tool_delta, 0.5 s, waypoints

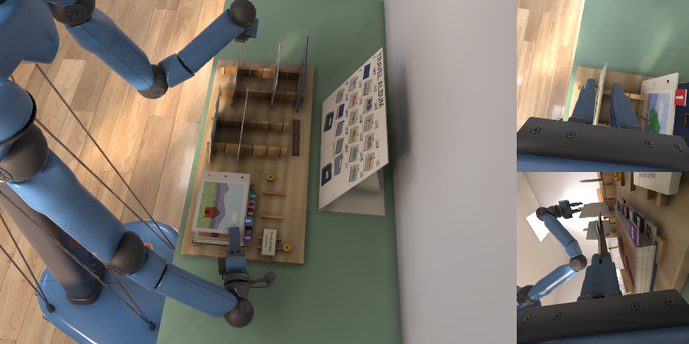R -62 1320 709, -8 1 100, 0 100 -1, 2. L -51 1197 1353, -5 83 55, 99 12 -9, 24. Base. Camera 1399, 0 82 57, 100 0 0

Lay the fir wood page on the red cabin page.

R500501499500500500498 L488500518 B500500500
